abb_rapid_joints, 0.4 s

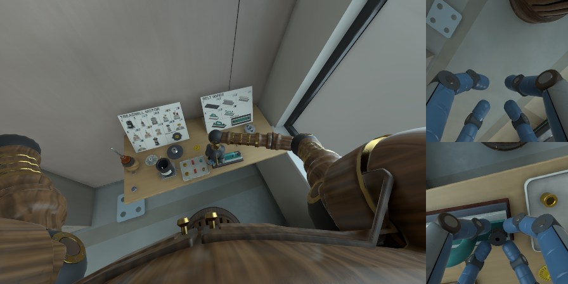R joints 47 52 -114 103 47 -80 28, 520 -103 878, 0 0 -100, 77 64 0, 32, tips 0 -26 178, 27 0 179, 0 26 179, -26 0 179. L joints 37 75 99 140 -74 -96 -88, -7 594 1174, 0 0 -100, 0 -100 0, 40, tips 0 30 179, 30 0 179, 0 -29 179, -30 0 179. Torso joints 569. Base. Head -10 58. Camera 103 -10 1799, 52 -10 -85, -18 -98 0
T_ROB_R: MoveAbsJ [47.4,52.0,-113.8,103.4,47.1,-80.3,28.1], vmax, fine, tool0;
T_ROB_R: g_MoveTo 32.3;
T_ROB_R: Set_thumb [0.0,-26.3,178.5];
T_ROB_R: Set_index [26.7,-0.4,178.7];
T_ROB_R: Set_middle [0.4,25.6,178.6];
T_ROB_R: Set_ring [-26.5,0.3,179.3];
T_ROB_L: MoveAbsJ [37.4,75.4,98.6,139.8,-74.1,-95.9,-87.7], vmax, fine, tool0;
T_ROB_L: g_MoveTo 39.5;
T_ROB_L: Set_thumb [0.0,29.8,179.1];
T_ROB_L: Set_index [29.6,0.0,178.7];
T_ROB_L: Set_middle [0.0,-29.3,178.7];
T_ROB_L: Set_ring [-29.6,0.1,178.6];
Set_torso [569.1];
Set_base [0.0,0.0,0.0];
Set_head [-10.4,58.0];

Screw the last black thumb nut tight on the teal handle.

T_ROB_R: MoveAbsJ [47.2,52.7,-113.2,105.2,47.2,-82.1,29.2], vmax, fine, tool0;
T_ROB_R: g_MoveTo 33.3;
T_ROB_R: Set_thumb [0.0,-26.6,178.7];
T_ROB_R: Set_index [26.4,-0.4,178.8];
T_ROB_R: Set_middle [0.3,26.2,178.9];
T_ROB_R: Set_ring [-27.0,0.3,179.3];
T_ROB_L: g_MoveTo 40.0;
T_ROB_L: Set_thumb [0.0,29.9,179.3];
T_ROB_L: Set_index [29.9,0.0,178.8];
T_ROB_L: Set_middle [0.0,-29.7,178.9];
T_ROB_L: Set_ring [-29.9,0.0,178.8];
